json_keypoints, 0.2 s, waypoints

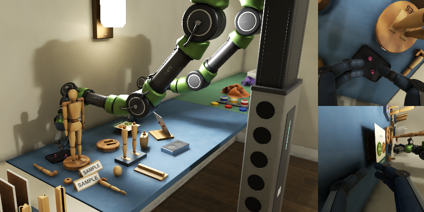R 640 -44 36, -9 88 -46, -4 46 89, 14, tips 0 -16 146, 12 15 147, -12 15 147. L 600 409 39, -5 11 -99, -42 90 12, 28, tips 0 23 130, 12 -22 130, -12 -23 131. Base. Camera -389 1140 594, 55 -78 -29, -81 -58 3
{"right": {"points": [651.0, -150.2, 90.6, 640.5, -51.8, 20.6, 639.1, -36.3, 50.8], "thumb": [0.0, -15.9, 145.8], "index": [11.5, 15.0, 146.7], "middle": [-11.5, 15.0, 146.7]}, "left": {"points": [606.4, 396.1, 158.0, 589.8, 430.5, 41.8, 610.0, 387.3, 36.0], "thumb": [0.0, 22.7, 129.8], "index": [11.5, -22.2, 130.4], "middle": [-11.5, -22.7, 130.6]}, "base": [0.0, 0.0, 0.000]}

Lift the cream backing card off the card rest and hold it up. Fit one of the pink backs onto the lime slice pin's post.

{"right": {"points": [650.5, -123.2, 91.1, 640.0, -24.8, 21.1, 638.6, -9.4, 51.2], "thumb": [0.0, -16.6, 145.0], "index": [11.5, 15.3, 146.6], "middle": [-11.5, 15.3, 146.6]}, "left": {"points": [608.9, 397.2, 133.1, 594.1, 427.8, 16.3, 610.7, 392.0, 11.5], "thumb": [0.0, 17.8, 129.8], "index": [11.5, -17.2, 130.4], "middle": [-11.5, -17.7, 130.6]}, "base": [-0.1, 0.0, 0.000]}
